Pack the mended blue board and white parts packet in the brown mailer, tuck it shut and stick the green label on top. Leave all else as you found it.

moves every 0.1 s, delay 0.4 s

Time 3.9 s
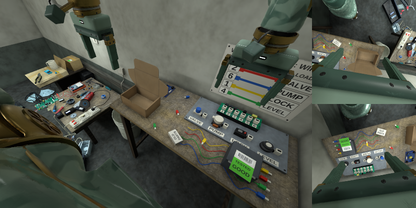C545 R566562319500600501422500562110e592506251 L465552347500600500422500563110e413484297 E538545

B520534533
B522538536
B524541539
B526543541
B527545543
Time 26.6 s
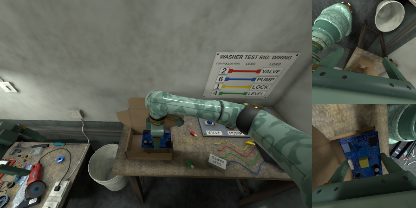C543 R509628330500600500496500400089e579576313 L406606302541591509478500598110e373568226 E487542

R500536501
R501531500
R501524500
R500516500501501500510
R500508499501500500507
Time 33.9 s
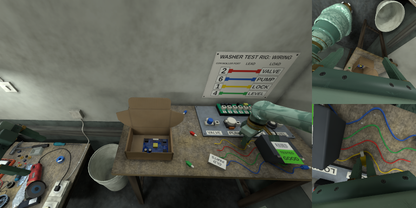C543 R620648333506599488410500457013e632561278 L406606302541591509478500598110e373568226 E487542

R493501497500517500500
R493501498500518500500
R493503497500517500500
R490511497500511500500
R489518497500504500521
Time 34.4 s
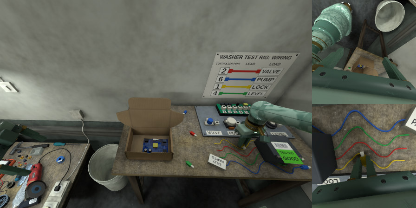C543 R616648332502599486401500490013e632560278 L406607302541591509478500598110e373568226 E487542

R493513498500501500500
R497504499
hold
hold
hold
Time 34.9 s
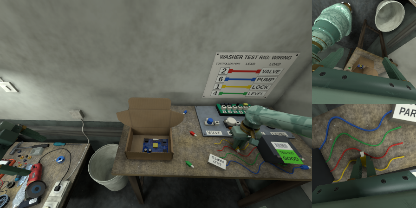C543 R611654330499599486401500510028e631563279 L406607302541591509478500598110e373568226 E487542

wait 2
R500479499
R497460497500501500540
R485461491501505500540
R472472485503509499540
R465480481504512499530
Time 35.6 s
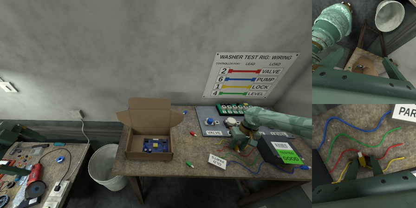C543 R611654330499599486401500510034e631563279 L406606302541591509478500598110e373568226 E487542

R461486478504513499500
R460489477503513499500
R459489477503513500500
R459489478504513500500
R463489479504512499500
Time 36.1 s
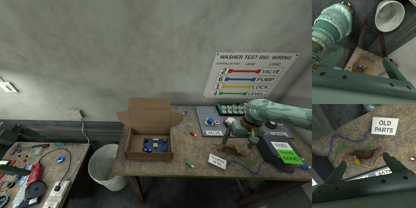C543 R600638325499600491403501523104e635554274 L406607302541591509478500598110e373568226 E487542

R477493487502508500500
hold
R500500499
hold
R501503500
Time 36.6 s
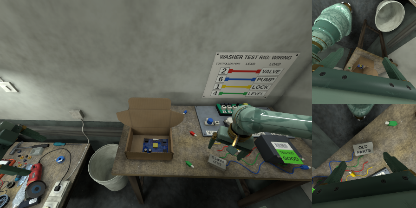C543 R578632313501600500411501546104e635555275 L406607302541591509478500598110e373568226 E487542

R505519500500499500500
R509536500
R507541500500499500500
R504538500
R501529500
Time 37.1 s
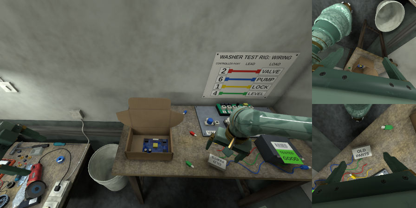C543 R576632312500600500412500548104e634556276 L406606302541591509478500598110e373568226 E487542

R500518500
R500509499
hold
hold
hold
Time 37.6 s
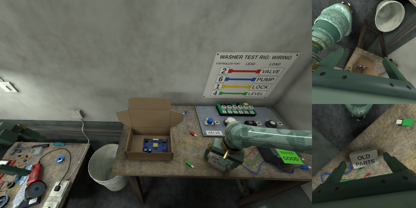C543 R579651312500600500412500547104e632564277 L406606302541591509478500598110e373568226 E487542

R500499500500500500464
hold
hold
hold
hold
R500500500500500500491
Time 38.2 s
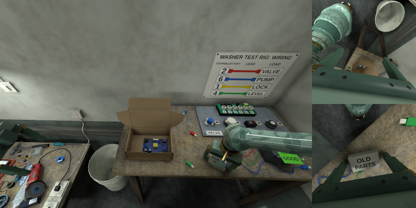C543 R579653312500600500412500547095e632565277 L406606302541591509478500598110e373568226 E487542

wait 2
R501484500
R500468500
R495460504500497500500
R488460510500494499500
R479470519500489499500
R472482524501484499500
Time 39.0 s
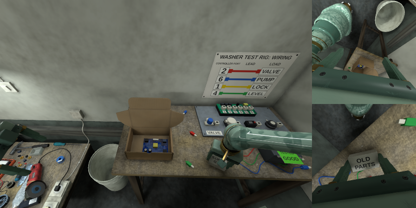C543 R579651312500600500412500547073e632563276 L406607302541591509478500598110e373568226 E487542

R471491518500482498500e480514526
R473496507499482498500
R476498498498482499500
R478498493497482499500
R479498491497482499500
